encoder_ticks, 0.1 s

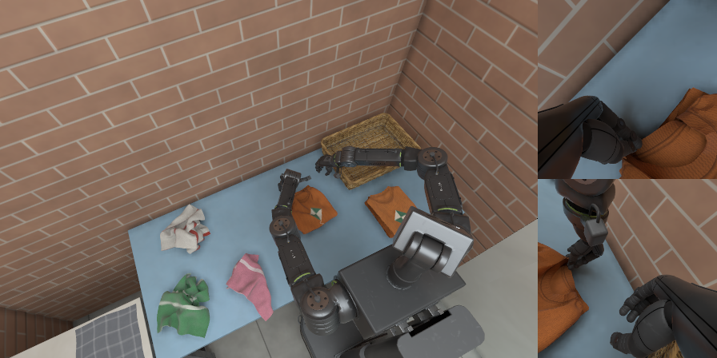R joints 82 38 -103 85 68 -37 28, 614 -134 132, 0 1 -100, 86 50 0, 22, tips 12 22 104, 18 57 105, 3 56 105, -10 57 102, -23 58 92. L joints 67 0 -85 35 59 -59 42, 632 24 33, -31 0 -95, -95 -1 31, 0, tips 12 -40 103, 20 -37 104, 3 -43 107, -11 -40 102, -24 -42 92. Torso joints 779. Base. Camera -13 329 1328, 50 -16 -85, -41 -91 -7
2985,2484,878,3011,2825,1624,2367,22,12,22,104,18,57,105,3,56,105,-10,57,102,-23,58,92,2806,2045,1079,2445,2717,1375,2531,0,12,-40,103,20,-37,104,3,-43,107,-11,-40,102,-24,-42,92,779,0,0,2048

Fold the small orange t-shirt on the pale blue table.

2985,2484,878,3011,2825,1624,2367,22,12,22,104,18,57,105,3,56,105,-10,57,102,-23,58,92,2806,2045,1079,2445,2717,1375,2531,13,13,-24,105,19,-53,106,4,-55,106,-11,-54,102,-24,-56,92,779,0,0,2048
